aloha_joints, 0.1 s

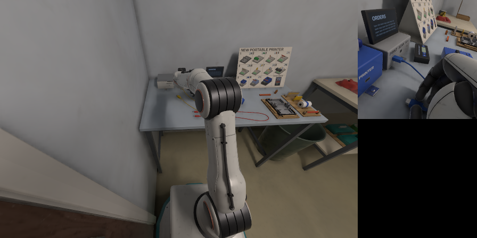R joints -10 31 86 -77 69 114, 784 -46 7, 42 -9 -90, 7 -99 13, 1, tips 24 50 154, 25 83 156, 9 61 106, -14 57 93, -30 56 84. Torso joints 346. Base. Camera 21 153 562, 68 -4 -73, -5 -100 0
[-0.179, 0.538, 1.506, -1.340, 1.212, 1.986, 0.01, 0.024, 0.050, 0.154, 0.025, 0.083, 0.156, 0.009, 0.061, 0.106, -0.014, 0.057, 0.093, -0.030, 0.056, 0.084, 0.346, 0.000, 0.000, 0.000]

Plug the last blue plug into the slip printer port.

[-0.138, 0.515, 1.504, -1.191, 1.138, 1.931, 0.02, 0.025, 0.050, 0.154, 0.024, 0.088, 0.160, 0.009, 0.061, 0.106, -0.014, 0.057, 0.094, -0.030, 0.056, 0.084, 0.346, 0.000, 0.000, 0.000]
